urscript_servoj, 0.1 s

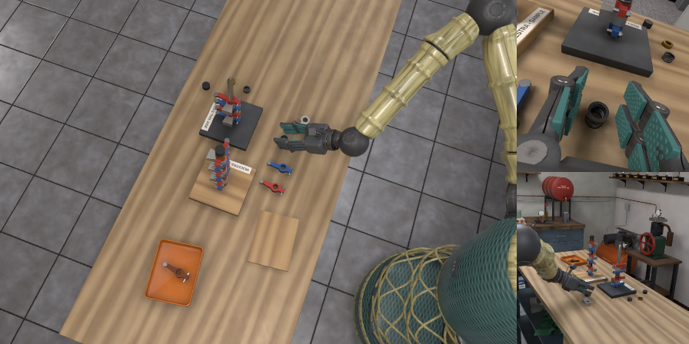R joints 131 45 38 126 -150 -55 -70, 788 -214 43, 87 0 -50, -1 -100 0, 44. Torso joints 482. Camera 689 436 1364, 9 -36 -93, -94 -35 4
servoj([2.2920, 0.7813, 0.6670, 2.2057, -2.6170, -0.9611, -1.2288])
rq_move(155)
set_torso([0.482])

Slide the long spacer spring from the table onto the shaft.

servoj([2.2763, 0.7797, 0.6649, 2.2055, -2.6370, -0.9657, -1.2152])
